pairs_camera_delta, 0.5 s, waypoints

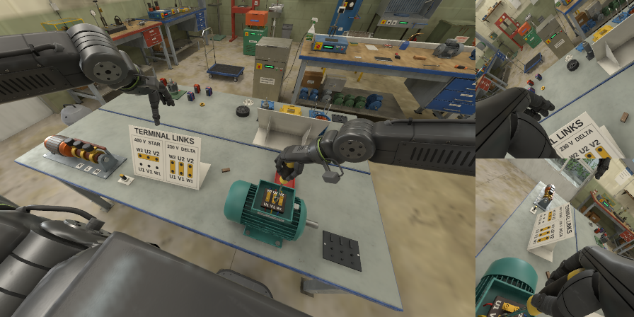R 143 44 476, -2 66 75, -82 -44 36, 15, tips 24 25 104, 18 52 106, 3 54 105, -10 44 99, -23 48 92. L -220 -139 475, 0 64 76, -12 76 -64, 81, tips 13 10 103, 18 -89 104, 3 -90 105, -11 -90 102, -24 -88 86. Base. Camera 802, 0 -64 -76

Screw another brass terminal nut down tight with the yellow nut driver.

R: position x=+10 y=-16 z=+8 rotation rx=-0.1 ry=-36.0 rz=-41.1 grip=-14 thumb thumb_x=-10 thumb_y=+26 thumb_z=-11 index index_x=-1 index_y=-12 index_z=-4 middle middle_x=+1 middle_y=-15 middle_z=-7 ring ring_x=+1 ring_y=-1 ring_z=+1 little little_x=+0 little_y=+0 little_z=+0 | L: position x=+2 y=-1 z=+2 rotation rx=+0.0 ry=-0.1 rz=+0.0 | base forward=+0 left=+0 turn_left=+0.0
